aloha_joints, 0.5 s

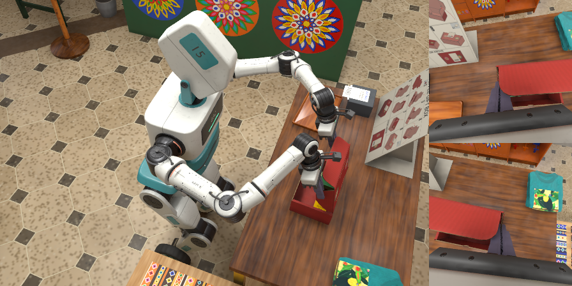R joints 95 22 -73 81 -106 98 55, 594 -105 1009, 36 1 -93, 1 -100 0, 2. L joints 100 23 -80 79 -101 94 55, 600 110 1007, 35 -1 -94, 0 -100 1, 2. Torso joints 290. Base. Camera 544 -918 2233, -25 57 -78, 93 37 -2
[1.738, 0.402, -1.388, 1.380, -1.762, 1.635, 0.952, 0.01, 1.664, 0.388, -1.268, 1.409, -1.848, 1.713, 0.954, 0.02, 0.290, 0.000, 0.000, 0.000]

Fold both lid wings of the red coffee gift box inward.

[1.668, 0.587, -1.529, 1.977, -2.208, 1.495, 1.448, 0.00, 1.554, 0.549, -1.400, 1.969, -2.272, 1.611, 1.418, 0.00, 0.291, 0.000, 0.000, 0.000]
